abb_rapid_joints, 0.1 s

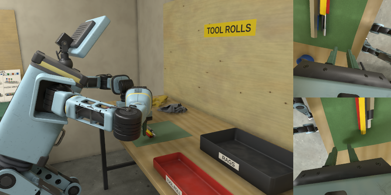R joints 105 56 -74 124 85 -93 -24, 432 -227 53, 1 7 -100, 100 0 1, 32. L joints 113 13 -84 102 83 -96 -2, 439 -10 50, 0 0 -100, -100 1 0, 30. Torso joints 346. Base. Camera 50 -1236 501, 37 90 -24, 92 -39 -2
T_ROB_R: MoveAbsJ [104.9,55.6,-73.9,123.7,84.7,-93.0,-23.7], vmax, fine, tool0;
T_ROB_R: g_MoveTo 32.3;
T_ROB_L: MoveAbsJ [112.9,12.6,-84.1,102.0,82.9,-95.6,-1.9], vmax, fine, tool0;
T_ROB_L: g_MoveTo 29.6;
Set_torso [346.0];
Set_base [0.0,0.0,0.0];

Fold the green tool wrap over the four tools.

T_ROB_R: MoveAbsJ [104.6,53.8,-75.3,124.9,82.6,-94.5,-20.7], vmax, fine, tool0;
T_ROB_L: MoveAbsJ [111.8,13.1,-84.8,104.4,82.1,-95.2,-0.1], vmax, fine, tool0;
Set_base [-0.2,-0.2,0.0];
